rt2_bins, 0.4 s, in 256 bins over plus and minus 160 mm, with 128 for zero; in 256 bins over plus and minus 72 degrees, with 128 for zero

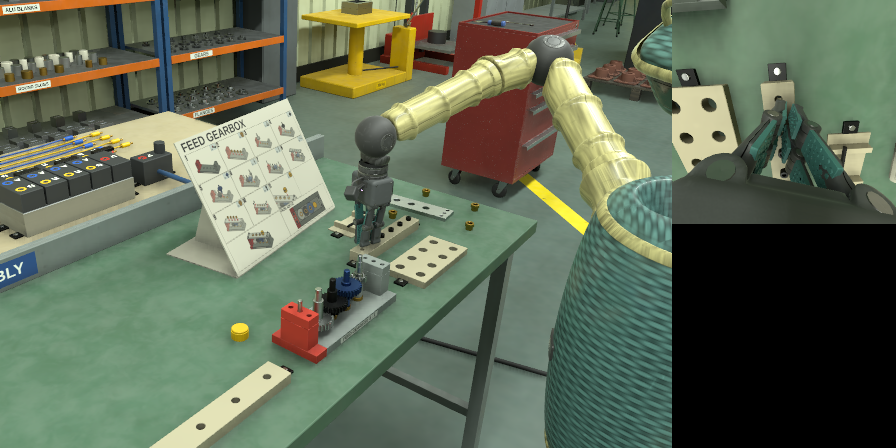R 595 -303 867, 1 0 -100, 78 -63 0, 7. Base. Camera 305 977 1527, 25 -87 -44, -95 -29 4

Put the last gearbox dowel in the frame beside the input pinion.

0 128 128 132 128 128 128 255 128 128 128
